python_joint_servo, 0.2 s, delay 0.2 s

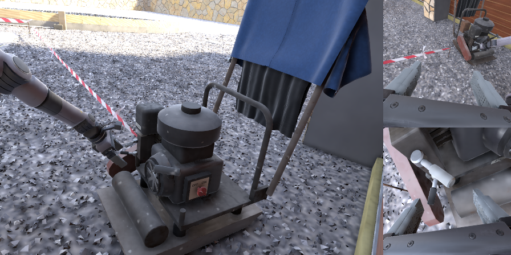R joints 41 7 -58 13 1 -20 -92, 588 -310 223, 59 -22 -77, -52 -83 -17, 94. L joints -9 51 35 94 111 -81 116, 414 448 629, 59 -70 -39, -77 -63 -3, 94. Torso joints 20. Camera -36 -1042 797, 76 50 -41, 59 -80 11
right.servo_j([0.724, 0.120, -1.005, 0.231, 0.014, -0.350, -1.614])
right.gripper.move(0.094)
left.servo_j([-0.156, 0.886, 0.617, 1.642, 1.929, -1.409, 2.021])
left.gripper.move(0.094)
torso.move(0.020)

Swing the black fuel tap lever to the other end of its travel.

right.servo_j([0.688, 0.165, -0.992, 0.280, -0.006, -0.345, -1.604])
